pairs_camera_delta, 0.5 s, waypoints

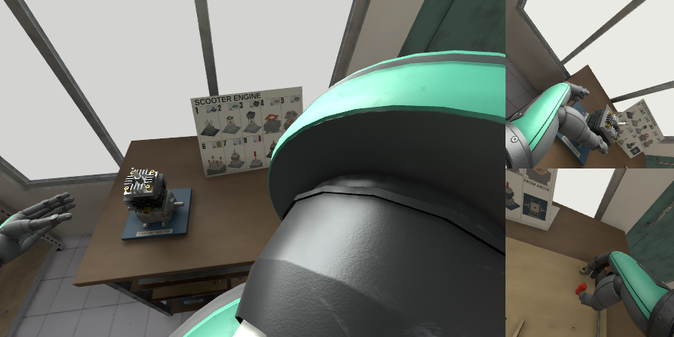R 409 39 726, -25 63 73, 6 -74 67, 35, tips 15 22 124, 24 72 125, 6 72 125, -10 41 66, -21 39 59. L -445 91 496, 75 -40 53, 65 26 -72, 96, tips 15 12 123, 21 -106 124, 4 -106 125, -13 -107 122, -28 -104 102. Base. Head -54 48. Camera 643, 0 -67 -74

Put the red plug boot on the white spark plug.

R: position x=-1 y=+20 z=+21 rotation rx=+0.1 ry=+0.1 rz=+0.0 grip=+1 thumb thumb_x=+0 thumb_y=+0 thumb_z=+0 index index_x=+0 index_y=+0 index_z=+0 middle middle_x=+0 middle_y=+0 middle_z=+0 ring ring_x=+0 ring_y=+0 ring_z=+1 little little_x=+0 little_y=+0 little_z=+1 | L: position x=+0 y=+0 z=+0 | base forward=+0 left=+0 turn_left=+0.0
